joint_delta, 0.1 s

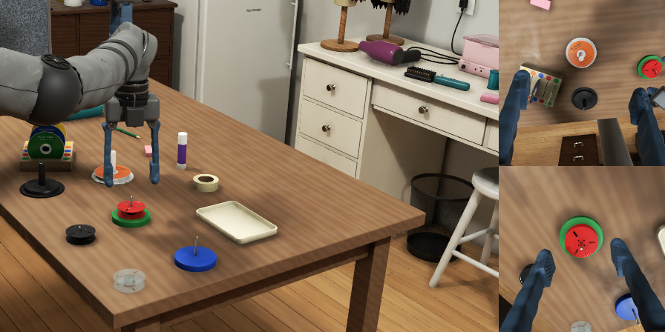R joints 73 -6 -82 60 105 -110 10, 555 113 90, 1 -2 -100, 100 0 1, 72. L joints 89 52 -78 91 135 -127 88, 564 327 276, 0 0 -100, 6 -100 0, 124. Camera 333 -1256 680, 30 88 -37, 95 -29 7

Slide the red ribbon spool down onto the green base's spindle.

R532503509515549459530500
